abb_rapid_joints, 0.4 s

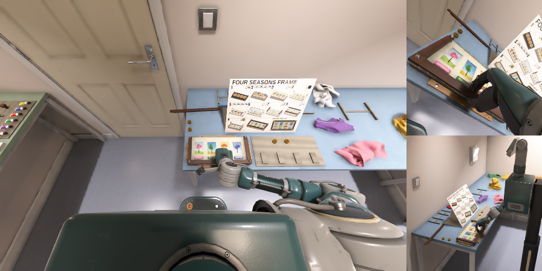R joints 14 46 -72 128 -11 -80 78, 326 -82 823, 2 -4 -100, 100 2 1, 15, tips 15 29 125, 24 59 126, 7 59 126, -10 43 56, -22 42 51. Torso joints 793. Base. Head 0 62. Camera 117 -3 1495, 47 0 -88, 0 -100 0
MoveAbsJ [14.0,45.8,-72.4,127.8,-11.3,-79.7,77.9], vmax, fine, tool0;
g_MoveTo 14.9;
Set_thumb [14.8,29.2,125.1];
Set_index [23.6,59.2,125.6];
Set_middle [6.5,59.0,126.1];
Set_ring [-10.4,42.7,55.9];
Set_little [-22.0,42.2,51.0];
Set_torso [793.1];
Set_base [0.0,0.0,0.0];
Set_head [0.0,61.9];

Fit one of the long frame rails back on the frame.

MoveAbsJ [14.0,45.5,-72.5,127.6,-11.3,-79.8,77.8], vmax, fine, tool0;
g_MoveTo 13.4;
Set_thumb [14.7,28.9,125.1];
Set_index [23.6,59.5,126.0];
Set_middle [6.6,59.4,126.6];
Set_ring [-10.6,42.9,55.6];
Set_little [-21.6,42.2,50.9];
Set_base [-0.1,-0.1,0.0];
